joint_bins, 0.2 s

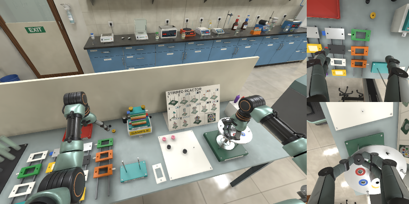R joints 3 59 96 59 -95 15, 428 -513 191, 0 0 -100, 98 -17 0, 17, tips 0 -17 145, 12 17 147, -12 16 146. L joints 39 -2 73 -2 -112 91, 603 217 203, 0 0 -100, 0 -100 0, 126, tips 0 75 145, 12 -74 147, -12 -74 147. Torso joints 813. Base. Head -12 42. Camera 136 -21 795, 72 -16 -67, -21 -98 0

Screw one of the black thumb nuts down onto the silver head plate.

129 127 127 128 127 214 3 128 131 126 128 125 127 128 126 127 128 128 128 128 128 128 255 128 128 128 128 128 128 128 128 128 128 128 128 128 128 128
